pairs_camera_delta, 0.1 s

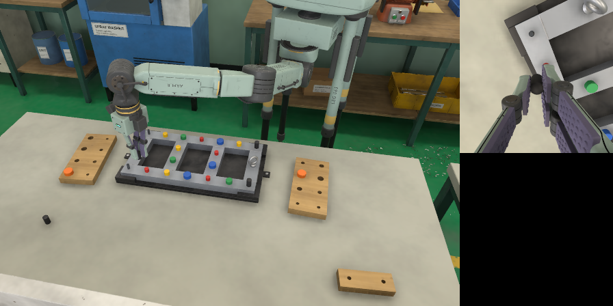R -270 -3 1039, -1 76 65, 57 -53 63, 12. Base. Camera 806, 1 -76 -66

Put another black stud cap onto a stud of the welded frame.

position x=-3 y=-42 z=+34 rotation rx=+0.5 ry=+0.1 rz=-0.1 grip=-12 | base forward=+0 left=+0 turn_left=+0.0
